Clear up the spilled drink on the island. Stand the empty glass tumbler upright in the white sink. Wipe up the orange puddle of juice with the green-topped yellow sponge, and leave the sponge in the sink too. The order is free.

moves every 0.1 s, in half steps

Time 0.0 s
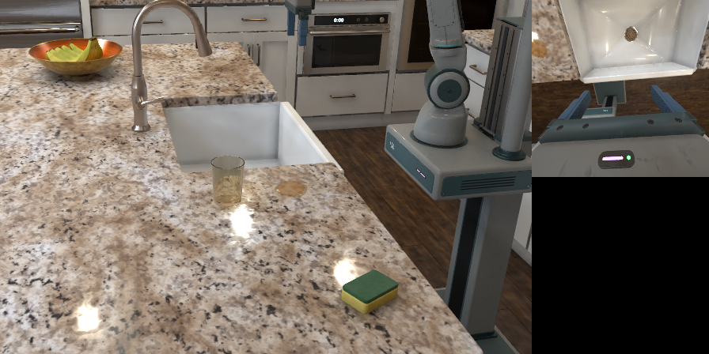C525 R524613732501600500476500597110e609542714

hold
R495504485
R487512462500498500500
R479522433500496500500
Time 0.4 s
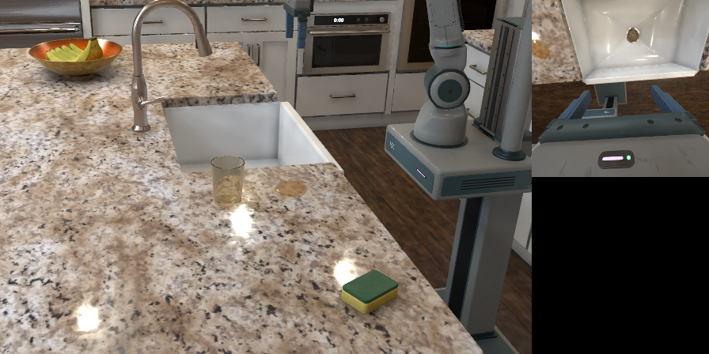C525 R523615728501600500475500597110e609542713

R471528412500496500500
R467532398500496500500
R466534395500496500500
R467534392498494501500
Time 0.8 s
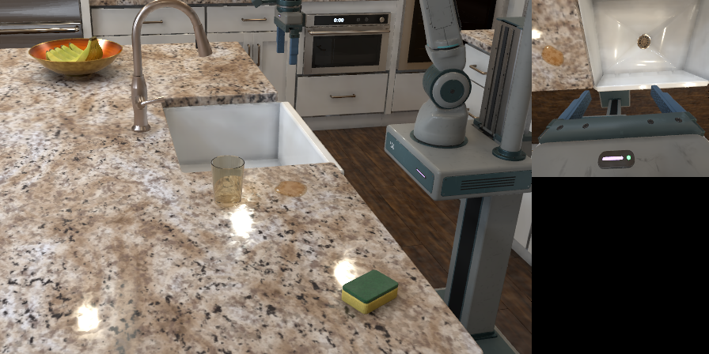C525 R516621707501600501473500596110e603543710

R466534395498494501500
R466532395
R466534395500496500500
R467532392501494502500
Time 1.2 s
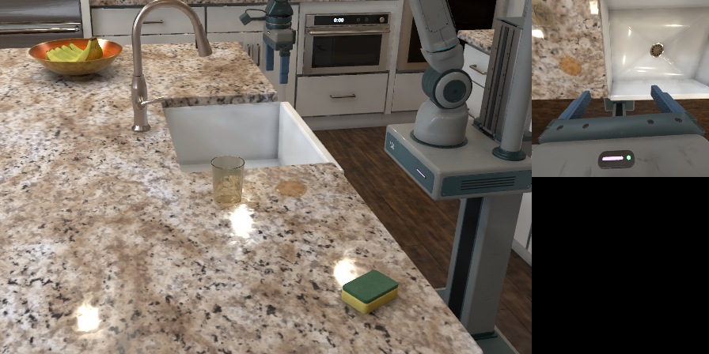C525 R510628686501600501469500595110e594547705

R468534394499494503500
R468532394498494501500
R466534395
R465534393500496500500
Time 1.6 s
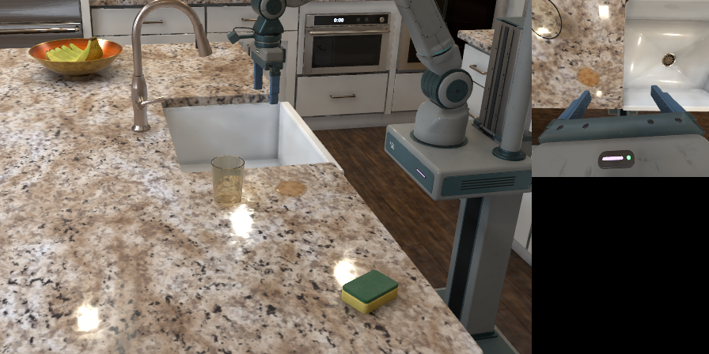C525 R503635664501600500466500594110e583553697

R466534395501494502500
R464534396499494503500
R463534398498494501500
R462536396498496501500
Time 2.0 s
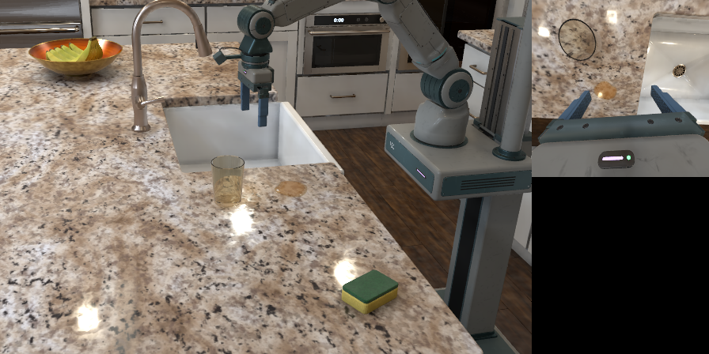C525 R497641646500600500463500593110e573563686

R460538397498496501500
R459540404499496503500
R457538419500496500500
R461532438500496500500
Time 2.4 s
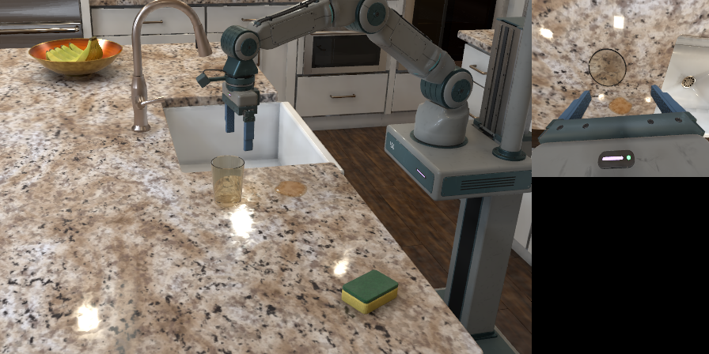C525 R487649625501600500460500592110e562579674

R469526459
R482516480
hold
hold
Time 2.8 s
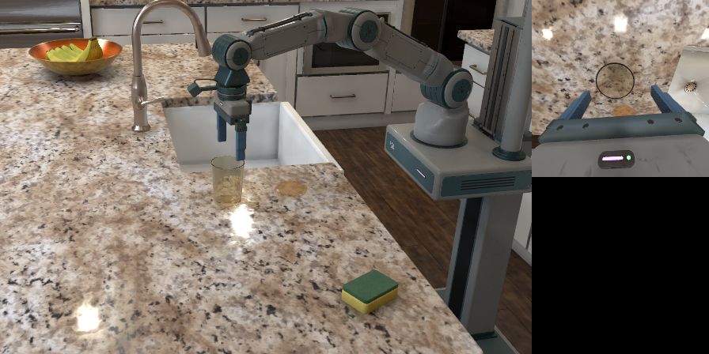C525 R484653621500600500460500591110e558588669

hold
hold
R493514490
R489528481
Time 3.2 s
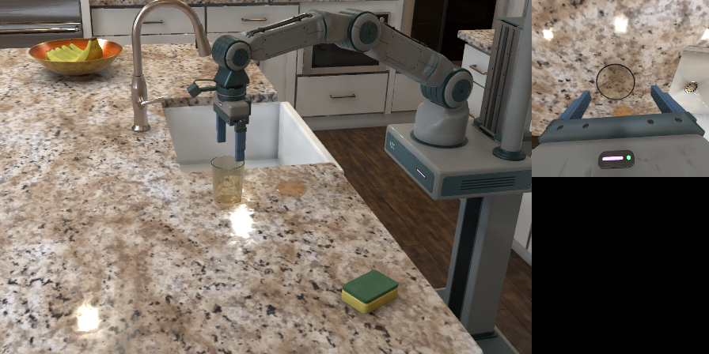C525 R483654620500600500460500591110e557589669

R491546480
R494548487
R498542496
R499534498
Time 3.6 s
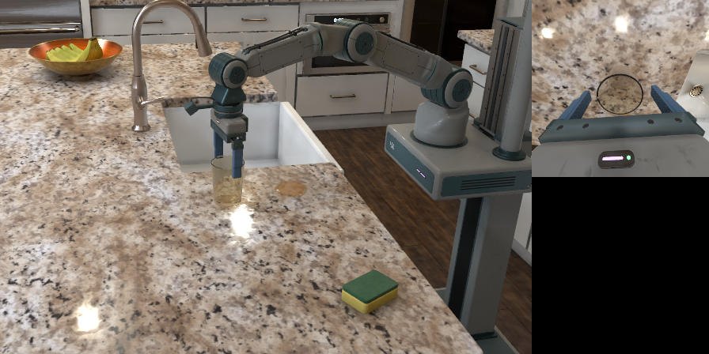C525 R482663618500600500460500591110e555595666

R500520500
hold
hold
hold
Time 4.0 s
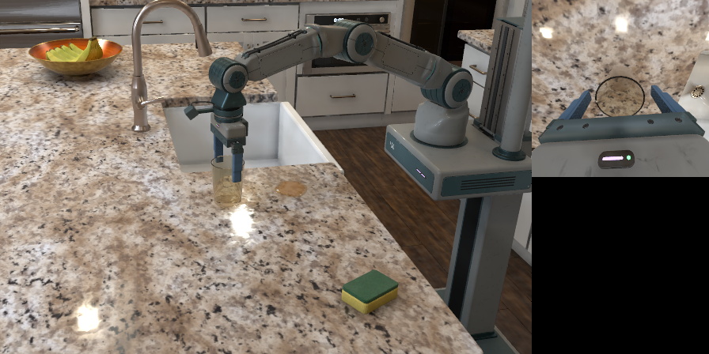C525 R482665618500600500460500591110e555595666

hold
R500498500500500500460
R500498500500500500460
R500500500500500500460
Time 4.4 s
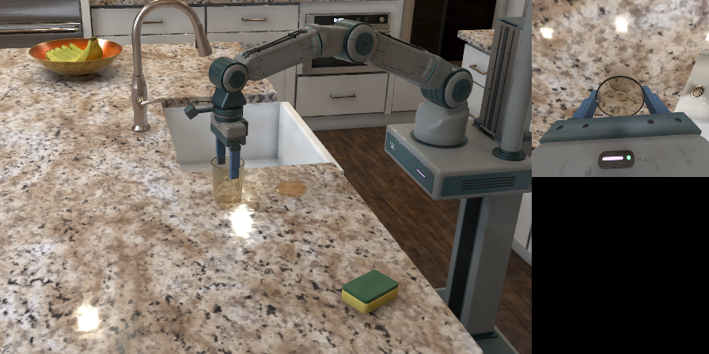C525 R482664618500600500460500591078e555595666

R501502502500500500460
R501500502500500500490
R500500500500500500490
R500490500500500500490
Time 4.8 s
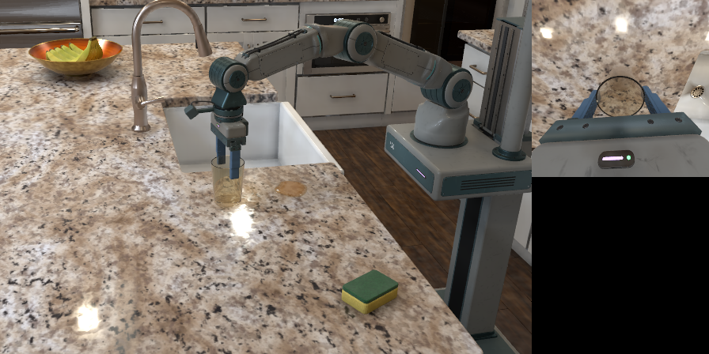C525 R482664618500600500460500591078e555595666

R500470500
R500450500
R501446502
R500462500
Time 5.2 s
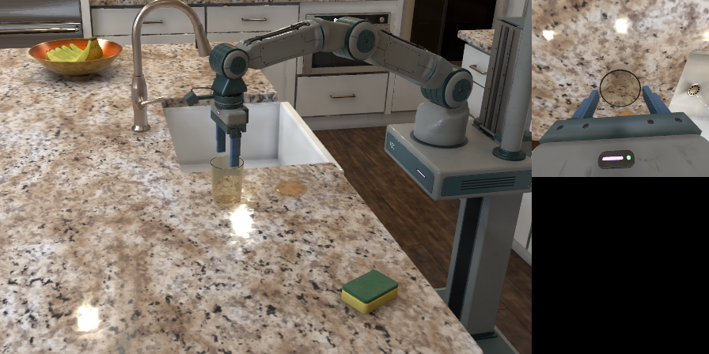C525 R482656618500600500460500591079e556594666

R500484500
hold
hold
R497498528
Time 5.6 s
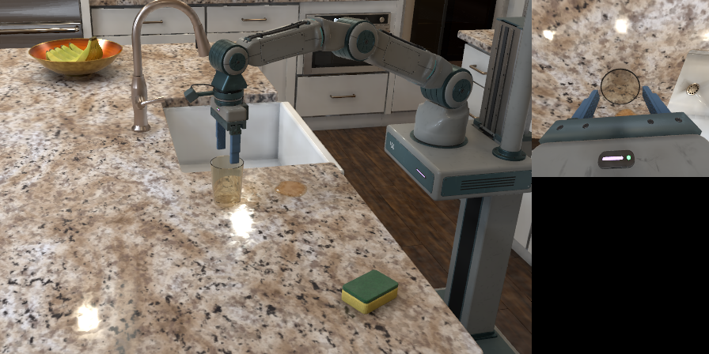C525 R482655618500600500460500591079e556594666

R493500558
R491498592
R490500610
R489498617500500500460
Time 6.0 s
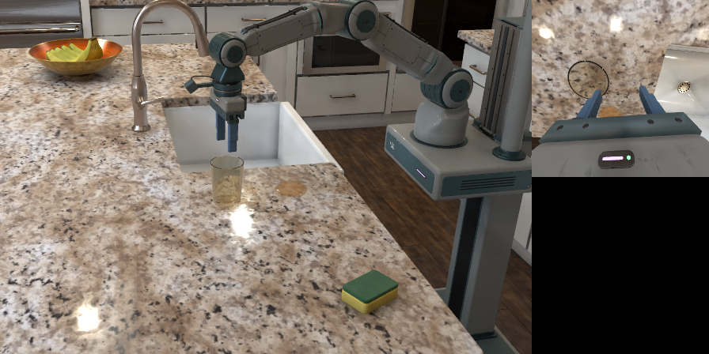C525 R480655636500600500460500591068e557584676

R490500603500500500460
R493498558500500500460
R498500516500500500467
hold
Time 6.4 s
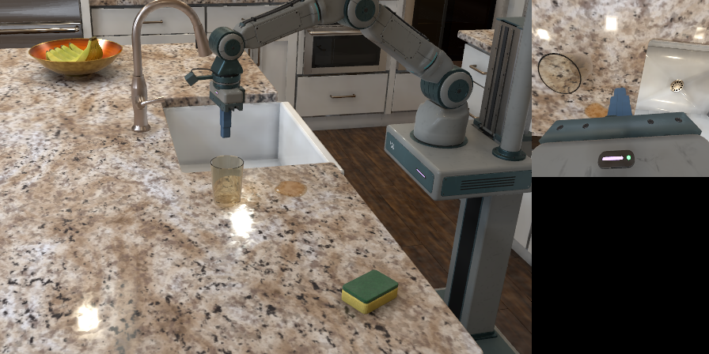C525 R479655647500600499460500591000e558578683

R500500500
hold
R502500495500500500540
R503500472500500500540
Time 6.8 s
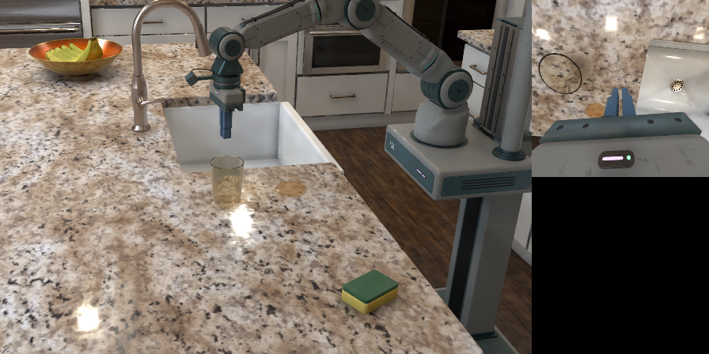C525 R480655646500600499460500591021e558578683

R506500445500500500540
R507500418500500500540
R510498401500500500540
R510498401500500500534
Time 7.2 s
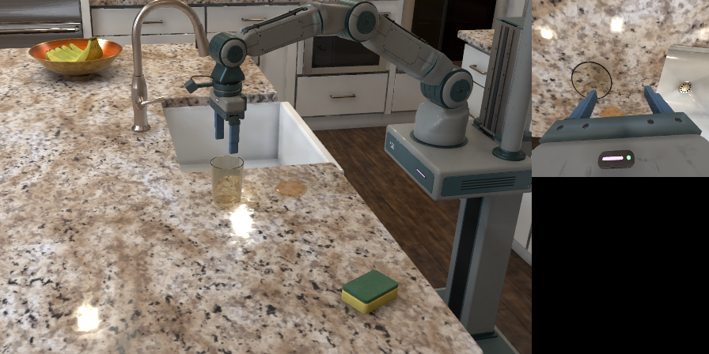C525 R481654629500600500460500591100e557584675

R509500413
R506500436
R503500459
R500498480
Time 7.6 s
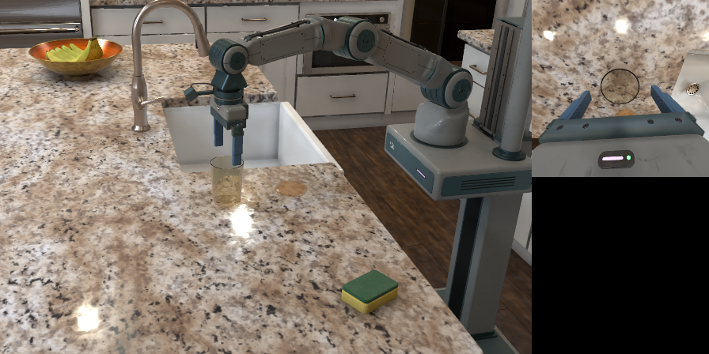C525 R482654618500600500460500592109e556593666

R501500493
R500500500
hold
hold
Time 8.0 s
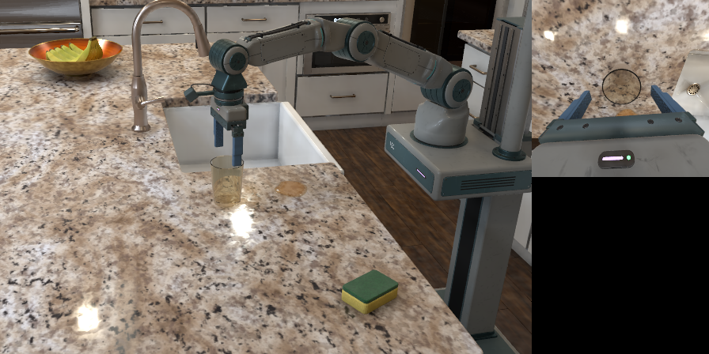C525 R482654617500600500460500592109e556594666

hold
R497512503
R495528504
R497540503
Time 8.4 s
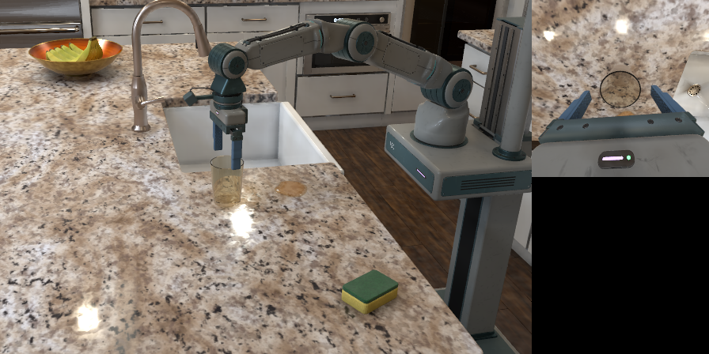C525 R482658618500600500460500592109e556595666

R498540501
R500532500
R500526500
hold
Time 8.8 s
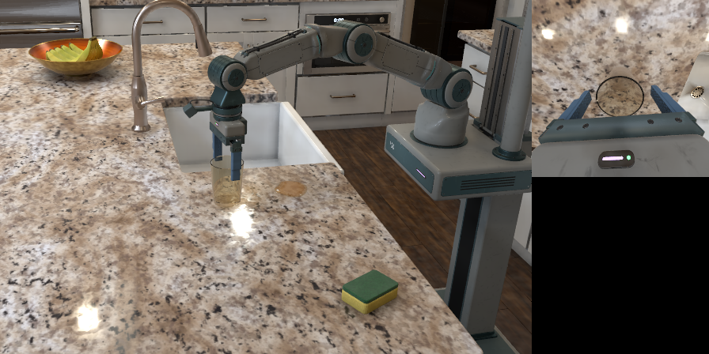C525 R482664618500600500460500592109e555596666

R500506500
hold
R501500502
hold
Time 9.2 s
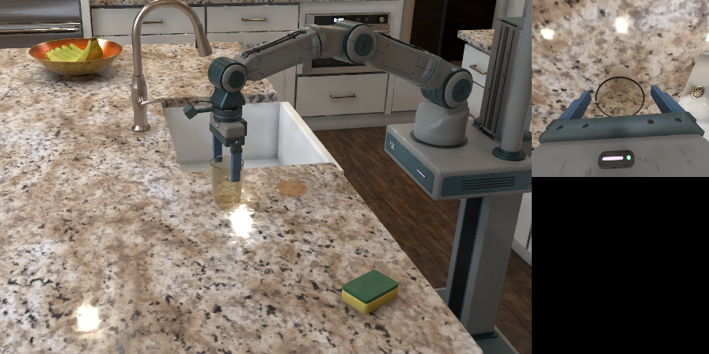C525 R482664618500600500460500592109e555596666

hold
R500500500500500500460
R500500500500500500460
R500500500500500500460
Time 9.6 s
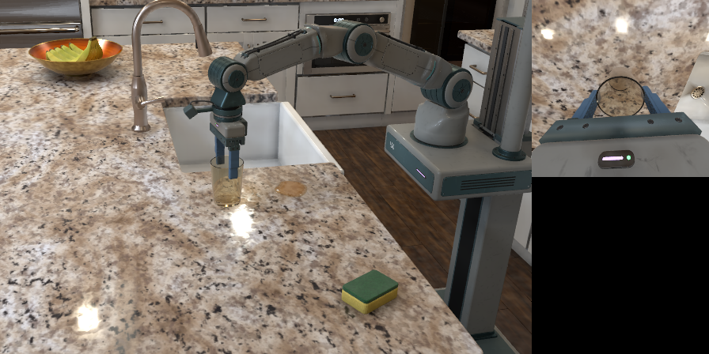C525 R482664618500600500460500592078e555596666

R500500500500500500490
R500488500500500500490
R500468500500498500490
R500450500
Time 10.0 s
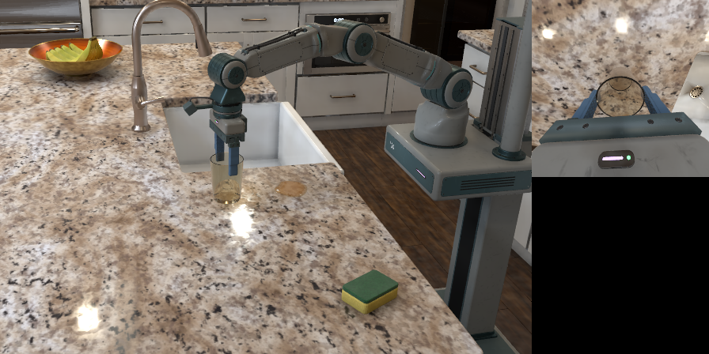C525 R482661618500600500459500591078e555595666

R501446502500500500500
R503460501
R500478500
hold
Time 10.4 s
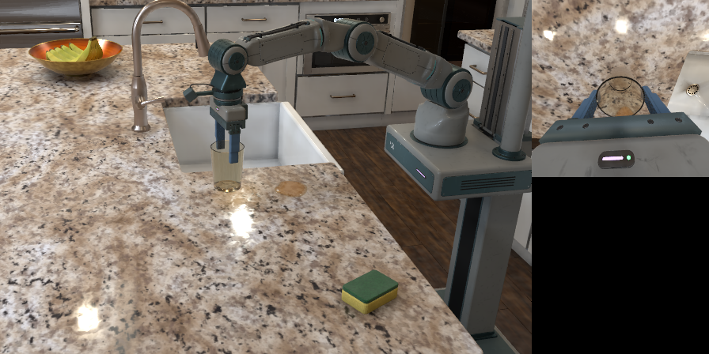C525 R482654618500600500459500591078e556595666

hold
hold
R499498527
R495498557
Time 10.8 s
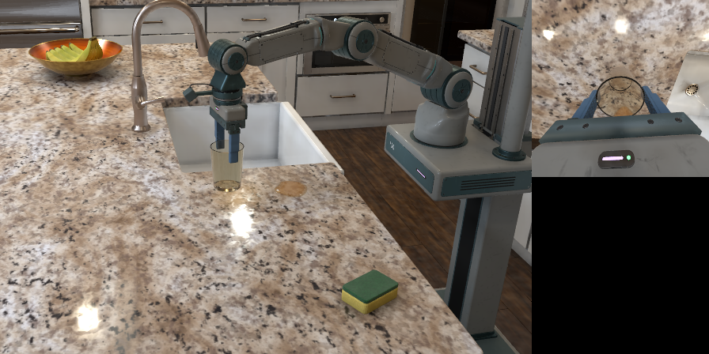C525 R481655620500600500459500591078e556594667

R491496592
R490496610
R490498619
R489498621
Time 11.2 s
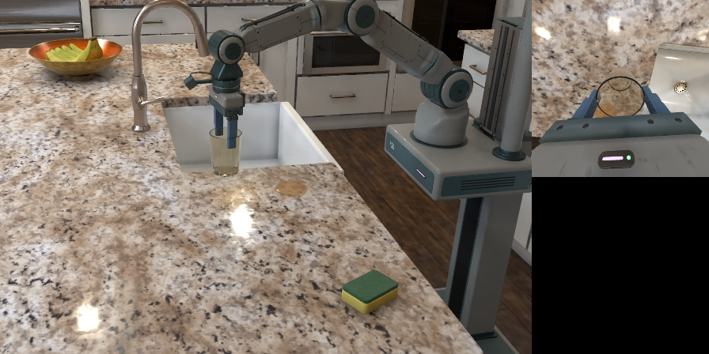C525 R479655642500600500459500591078e557581679

R489498621
R488498619
R490500619
R490504619
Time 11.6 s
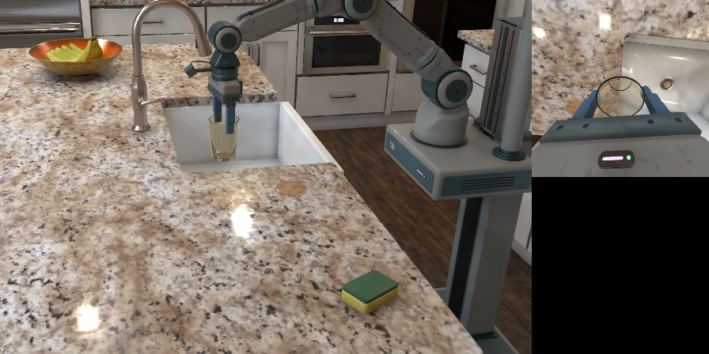C525 R477655666500600500459500591078e558575691

R489514617
R488526615
R491546607502500499500
R492562598
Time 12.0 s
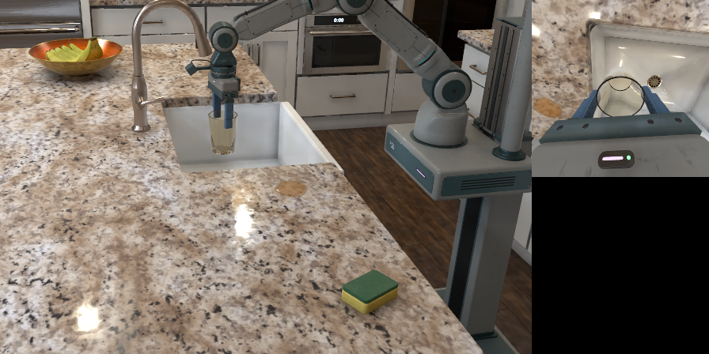C525 R475662689500600500459500591078e557573702

R492580580
R493594567
R495606546
R497612532
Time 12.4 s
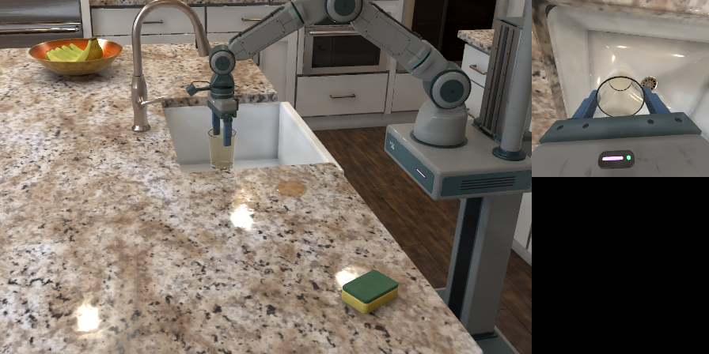C525 R473682701500600500459500591078e552580708

R498614516
R501614506
R501616502
R500616500
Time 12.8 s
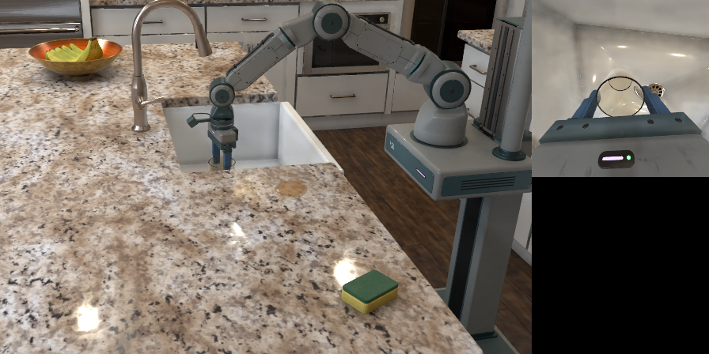C525 R473706703500600500459500591078e545592709

R500608500
R500594500
R500570500
R500550500
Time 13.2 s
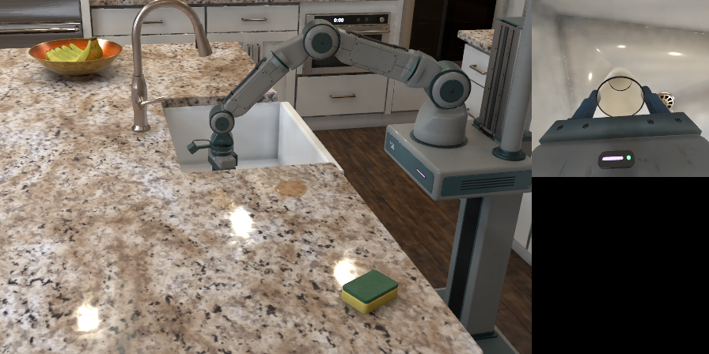C525 R473724702500600500459500591078e539605708

R500534500
R500528500
R500516500
R500504500
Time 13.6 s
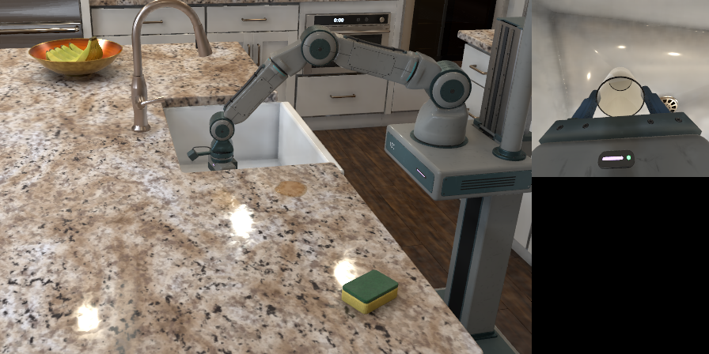C525 R473728703500600500459500591078e538609708

hold
hold
R500506500500500500532
hold
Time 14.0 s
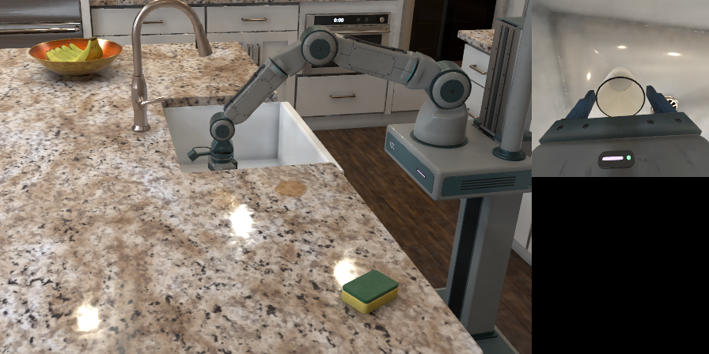C525 R473729702500600500459500591107e538609708

hold
hold
hold
hold
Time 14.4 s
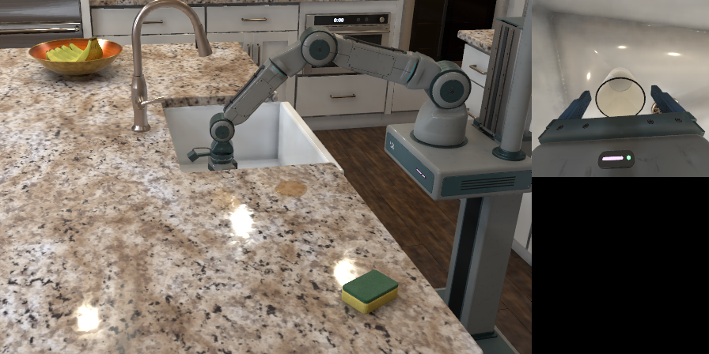C525 R473729702500600500459500591110e538610708

R502474499500500500485
R502448499
R500414500
R504398498
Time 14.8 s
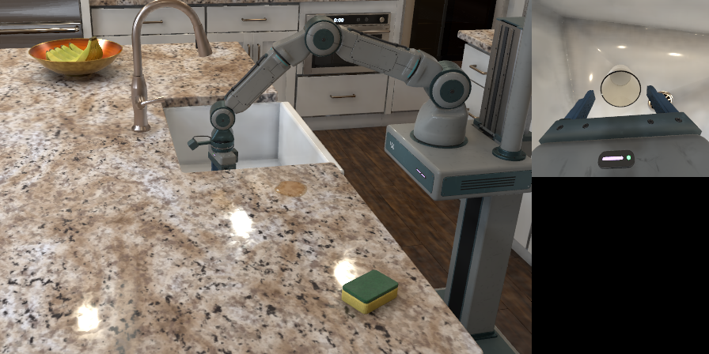C525 R473717702499600500459500591095e540603708

R506386493
R511386486
R516390477
R524392470
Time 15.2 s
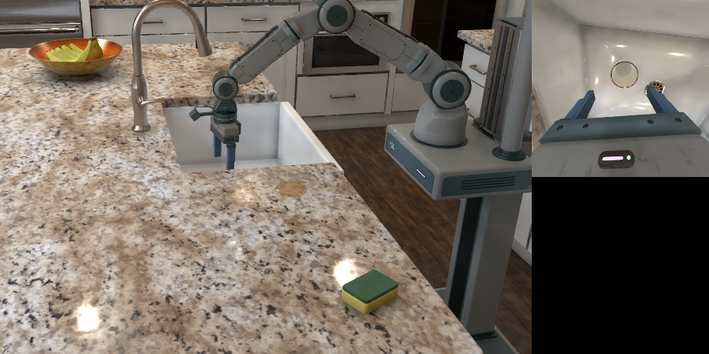C525 R476694699499600500459500591095e547587707

R533400457500500500500
R540408447499500503500
R547420435497498503500
R552430426496496506500
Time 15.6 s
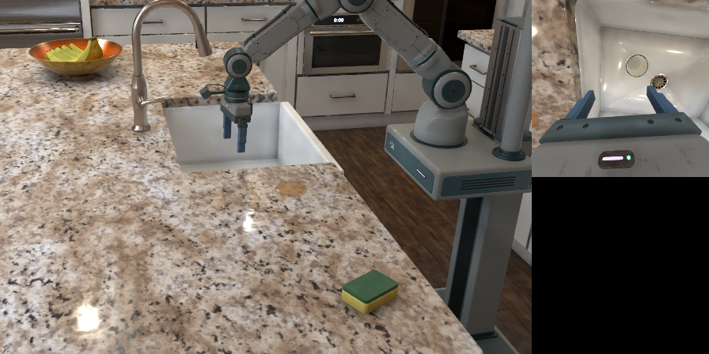C525 R484676688497600499458500591095e558572703

R557444417497496508500
R562456413497496508500
R563468410494496507500
R565476410494498507500
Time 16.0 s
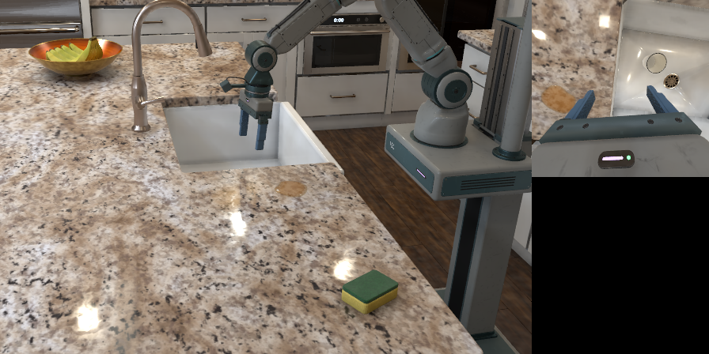C525 R496668670491600496456500590095e570561697

R566486409496498506500
R567492406497496508500
R567496404495496509500
R565498405494496507500
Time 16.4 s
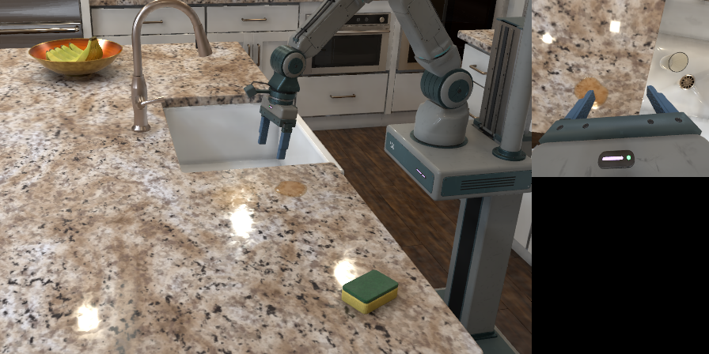C525 R508666654486599493454500589095e580556691

R564500403494496507500
R561500402496496506500
R558498399495496509500
R555498398495498509500
